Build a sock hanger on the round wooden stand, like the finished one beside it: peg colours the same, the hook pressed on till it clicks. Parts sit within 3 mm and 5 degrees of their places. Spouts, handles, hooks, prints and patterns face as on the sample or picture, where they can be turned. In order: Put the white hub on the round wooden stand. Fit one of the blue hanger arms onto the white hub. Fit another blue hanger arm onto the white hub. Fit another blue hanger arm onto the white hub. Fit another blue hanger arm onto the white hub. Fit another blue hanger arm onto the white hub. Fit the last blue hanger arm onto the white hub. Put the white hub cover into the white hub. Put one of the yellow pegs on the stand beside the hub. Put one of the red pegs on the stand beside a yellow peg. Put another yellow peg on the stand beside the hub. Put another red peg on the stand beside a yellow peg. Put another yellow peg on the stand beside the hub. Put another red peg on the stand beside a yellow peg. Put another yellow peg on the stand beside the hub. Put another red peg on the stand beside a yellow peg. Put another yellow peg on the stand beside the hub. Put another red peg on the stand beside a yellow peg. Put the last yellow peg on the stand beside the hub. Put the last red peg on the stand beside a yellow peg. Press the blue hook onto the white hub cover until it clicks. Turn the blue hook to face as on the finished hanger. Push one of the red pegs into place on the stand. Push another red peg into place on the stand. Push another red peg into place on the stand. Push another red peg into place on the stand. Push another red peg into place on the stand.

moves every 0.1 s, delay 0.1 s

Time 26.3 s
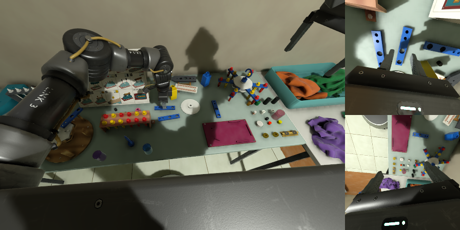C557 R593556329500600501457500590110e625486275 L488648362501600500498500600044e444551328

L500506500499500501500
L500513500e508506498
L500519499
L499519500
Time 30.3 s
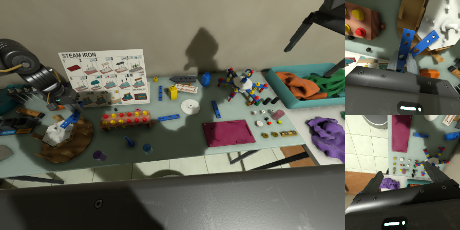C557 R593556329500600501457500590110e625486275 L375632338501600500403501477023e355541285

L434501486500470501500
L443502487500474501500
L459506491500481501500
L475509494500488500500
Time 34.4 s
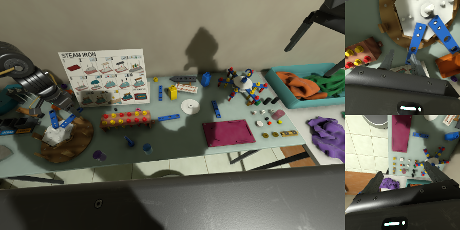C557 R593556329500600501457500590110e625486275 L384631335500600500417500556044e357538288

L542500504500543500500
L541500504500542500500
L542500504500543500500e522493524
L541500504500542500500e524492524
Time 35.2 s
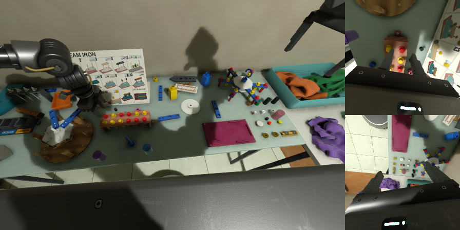C557 R593556329500600501457500590110e625486275 L416631338500600500517500599044e375534306

L541501504499542500500e533496523
L542500504500543500500e535494522
L542501503500543500500
L542500503500543500500
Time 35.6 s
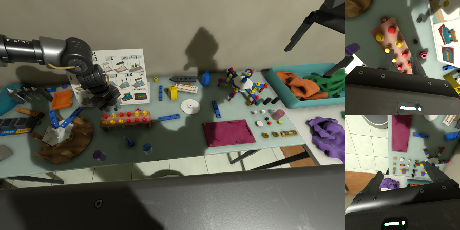C557 R593556329500600500457500590110e625486275 L432632339500600500567500574044e388531314

L542501504500542499500
L541501504500542499500
L541501504500543499500
L542501503500543500500e539494513
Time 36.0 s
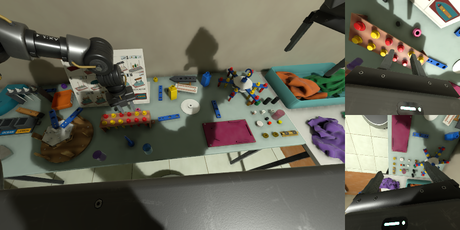C557 R593556329500600501457500590110e625486275 L448632341500600500596500526044e401531321

L542501504500543500500e543495512
L542503504500543500500e542495510
L542505504500543500500
L541508504501543499500
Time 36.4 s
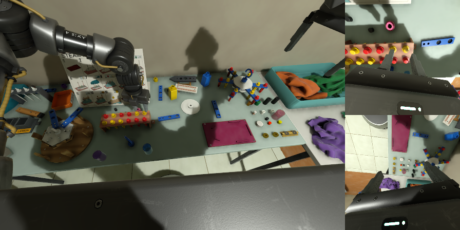C557 R593556329500600501457500590110e625486275 L464633342500600499595500470044e418529325

L542510503500543499500
L541514503500543499500
L541518504500542500500
L541522504501542500500
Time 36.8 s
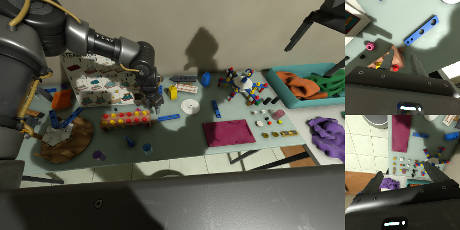C557 R593555329500600501457500590110e625486275 L482638344500600499559499419044e435532327

L539524504501539500500e541521501
L529524502500530500500e528524501
L517520501500518499500e514521501
L506512501500508499500e507513500
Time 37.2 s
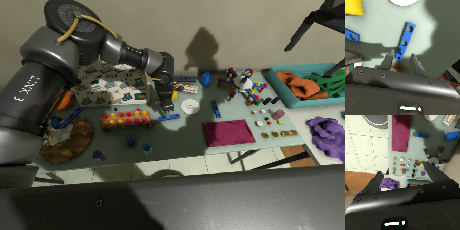C557 R593556329500600501457500590110e625486275 L493647345500600499523499403044e447541327

Le502505500
L500500500
hold
hold
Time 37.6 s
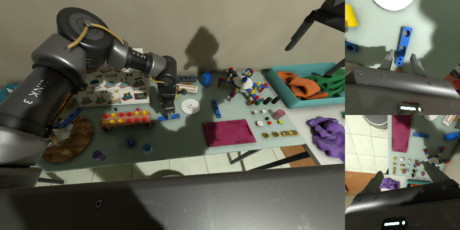C557 R593555329500600501457500590110e625486275 L494648345500600499519499402044e448541327

hold
hold
L500505500
L501511501501501501500
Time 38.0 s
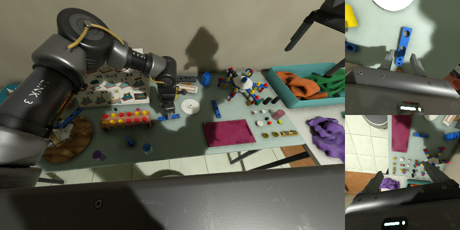C557 R593555329500600500457500590110e625486275 L494649345500600500519499402044e448542327

L501518501e503520501
L501519501e499525502
L500517500
L499512500
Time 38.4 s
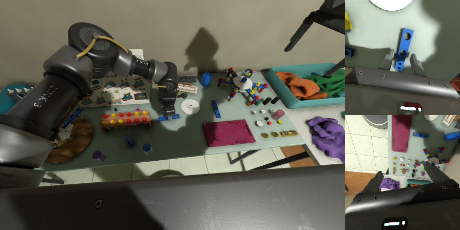C557 R593556329500600500457500590110e625486275 L494656345499600500518500402044e448550327

hold
L500502499
hold
hold
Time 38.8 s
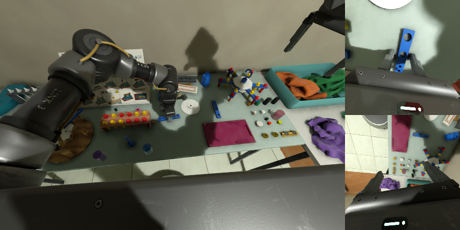C557 R593556329500600501457500590110e625486275 L494658345499600500518500402044e448551327

hold
L500500500500500500471
hold
hold
hold
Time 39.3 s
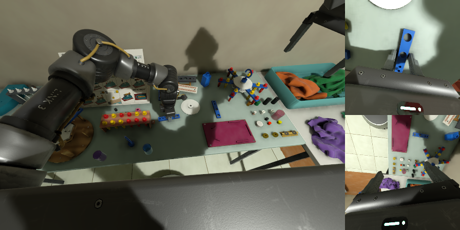C557 R593556329500600501457500590110e625486275 L494658345499600500518500402024e448551327

hold
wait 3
L499489500
L498477499500499500500
L492462498500495500500
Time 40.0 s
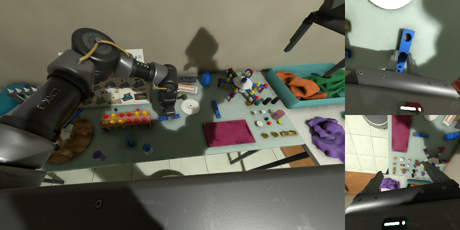C557 R593556329500600500457500590110e625486275 L494654345499600500519501402023e447549327

L483455496500490500500
L466453493500481500500
L451459489499473500500
L438470487499466500500
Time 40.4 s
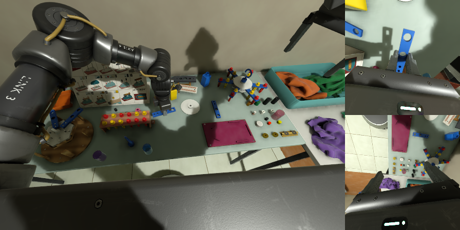C557 R593556329500600500457500590110e625486275 L483637343500600501540501408023e432537327

L431480486499462500500e430487490
L428489484499459500500e428492485
L427492484500458500500e429496480
L427494483500458500500e431498475
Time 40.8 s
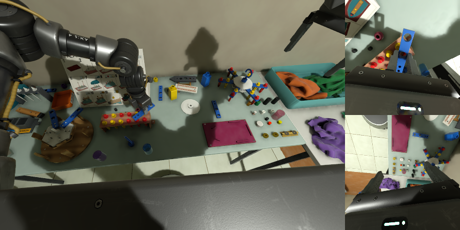C557 R593556329500600500457500590110e625486275 L457631337500600500580500440023e405532322

L428495484500459500500e432499470
L428495484499459500500e435499465
L427495484499459500500e436500459
L427495484500459500500e441502455
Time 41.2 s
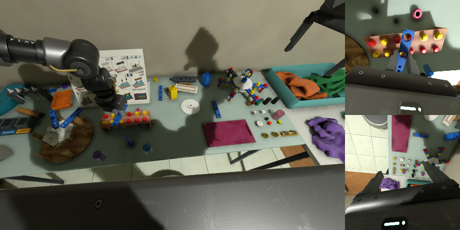C557 R593556329500600500457500590110e625486275 L429629331501600500600499491023e379532309

L428495484500459501500e445502452
L429495484500459501500e450503449
L429495484500459500500e456504447
L428496484500459500500
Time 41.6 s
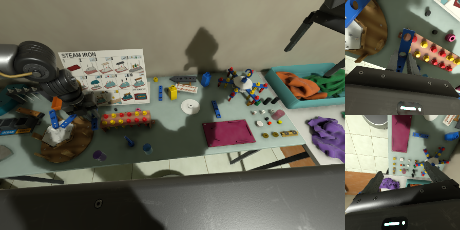C557 R593556329500600500457500590110e625486275 L398627324501600500586499551023e359533289

L429495485500460500500
L428496484500459501500
L429496485500459501500
L428497485499459501500
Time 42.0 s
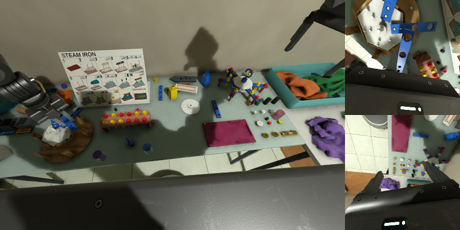C557 R593555329500600501457500590110e625486275 L374626319500600500553499585023e347537269

L429498485500460501500e486509462
L433500486500462501500
L440503488500466501500
L455509491500475501500
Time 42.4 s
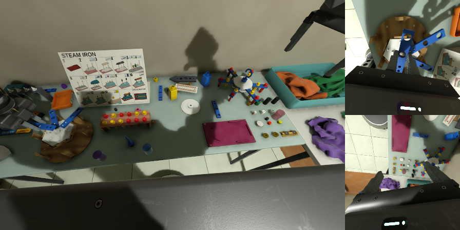C557 R593556329500600501457500590110e625486275 L349626314501600500505500600023e342541256

L470515495500484501500
L485519498500492501500
L493520500500496501500
L498514501
